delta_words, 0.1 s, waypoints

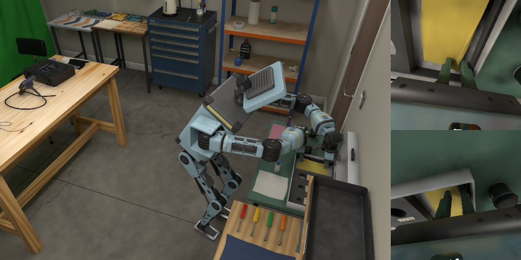R 646 1342 1365, 23 97 -8, 34 0 94, 20. L 776 1343 1308, 6 100 -3, 36 0 93, 20. Base. Camera 2192, 0 63 77, 100 0 0

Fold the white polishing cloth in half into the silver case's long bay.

R up 3 tipaway 0 L up 4 tipaway 0
